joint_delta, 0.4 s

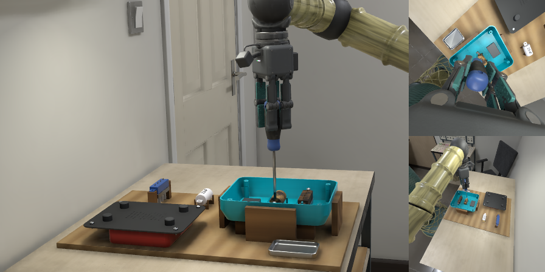R joints 114 24 92 107 -65 -94 -130, 595 73 1097, 0 0 -100, 56 -83 0, 31. Torso joints 527. Base. Camera 395 1362 1339, 25 -95 -20, -97 -25 -4

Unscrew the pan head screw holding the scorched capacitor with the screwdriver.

R560501433498540552956469 B500500500
